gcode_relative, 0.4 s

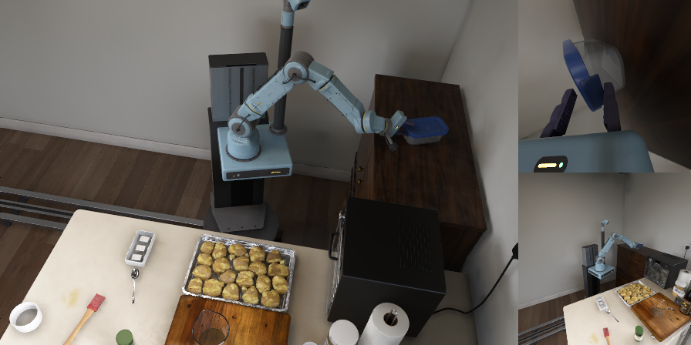R 324 610 290, -4 92 -39, 2 -39 -92, 43. Base. Camera 1583 -199 1497, -67 12 -73, 14 99 4

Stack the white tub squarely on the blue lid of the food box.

G91 G1 X0.1 Y-3.1 Z-1.1 A0.0 B0.0 C0.0 S53.1
